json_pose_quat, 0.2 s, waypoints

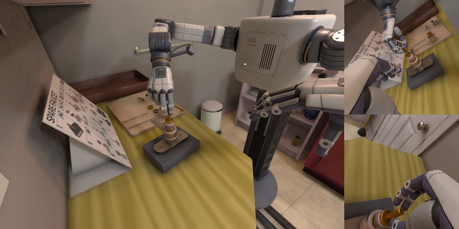R 573 0 1044, 1 5 -100, 52 85 5, 19, tips 15 29 124, 24 63 125, 6 64 125, -10 42 57, -22 41 51. L 480 310 1117, 8 -30 -95, -24 92 -31, 96, tips 15 12 123, 21 -106 124, 4 -106 125, -13 -107 122, -28 -104 102. Base. Camera 781 407 1314, -40 -74 -54, -86 51 -6
{"right": {"position": [0.573, 0.000, 1.044], "rotation": [0.001, -0.268, -0.963, -0.026], "gripper": 0.019, "thumb": [0.015, 0.029, 0.124], "index": [0.024, 0.063, 0.125], "middle": [0.006, 0.064, 0.125], "ring": [-0.010, 0.042, 0.057], "little": [-0.022, 0.041, 0.051]}, "left": {"position": [0.480, 0.310, 1.117], "rotation": [0.021, -0.128, 0.979, -0.157], "gripper": 0.096, "thumb": [0.015, 0.012, 0.123], "index": [0.021, -0.106, 0.124], "middle": [0.004, -0.106, 0.125], "ring": [-0.013, -0.107, 0.122], "little": [-0.028, -0.104, 0.102]}, "base": [0.000, 0.000, 0.000]}

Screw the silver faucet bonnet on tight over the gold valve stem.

{"right": {"position": [0.565, -0.022, 1.074], "rotation": [0.003, -0.269, -0.963, -0.019], "gripper": 0.056, "thumb": [0.015, 0.012, 0.124], "index": [0.024, 0.082, 0.125], "middle": [0.006, 0.082, 0.125], "ring": [-0.010, 0.041, 0.062], "little": [-0.022, 0.040, 0.054]}, "left": {"position": [0.480, 0.310, 1.118], "rotation": [0.022, -0.134, 0.979, -0.154]}}
